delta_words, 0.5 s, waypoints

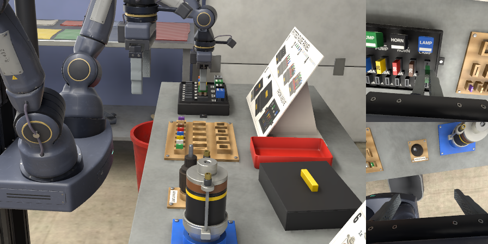R -79 305 1033, 0 100 0, -7 0 -100, 110. L 75 503 1641, 0 100 0, -2 0 -100, 8. Base. Camera 596, 1 36 93, 100 -2 0

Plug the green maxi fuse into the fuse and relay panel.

R right 0 tipaway 0 L down 12 tipaway 0 close 8 B500500500
